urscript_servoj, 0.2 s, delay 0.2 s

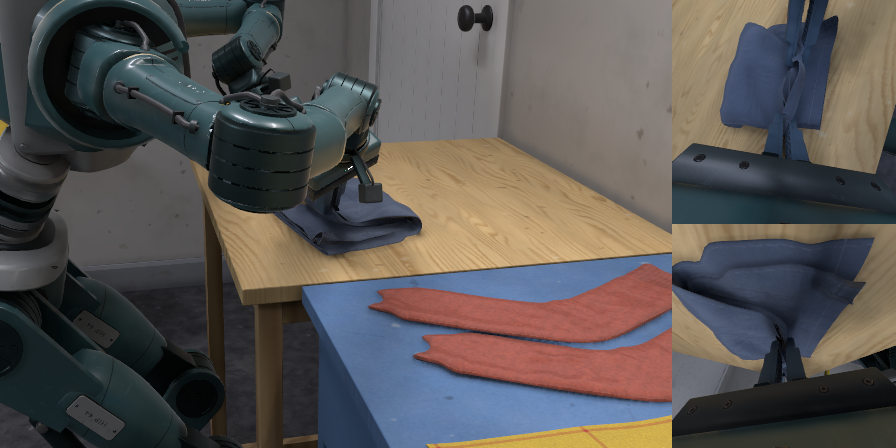R joints 75 72 -82 134 -81 54 -60, 332 -138 839, 6 60 -79, -89 -33 -32, 8. L joints 91 25 -100 137 -131 65 36, 315 -43 837, 34 -49 -80, -94 -16 -30, 6. Torso joints 268. Base. Camera 13 -1221 1212, 28 90 -34, 96 -29 2
servoj([1.3081, 1.2638, -1.4398, 2.3421, -1.4169, 0.9462, -1.0423]) # right
rq_move(237) # right
servoj([1.5839, 0.4375, -1.7465, 2.3936, -2.2785, 1.1348, 0.6350]) # left
rq_move(242) # left
set_torso([0.268])
set_base([0.000, 0.000, 0.0000])

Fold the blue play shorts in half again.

servoj([1.2910, 1.2983, -1.4472, 2.3822, -1.4565, 0.9136, -1.0308]) # right
rq_move(244) # right
servoj([1.5701, 0.4214, -1.7598, 2.4182, -2.3358, 1.1693, 0.6679]) # left
rq_move(248) # left
set_base([0.000, 0.000, -0.0005])
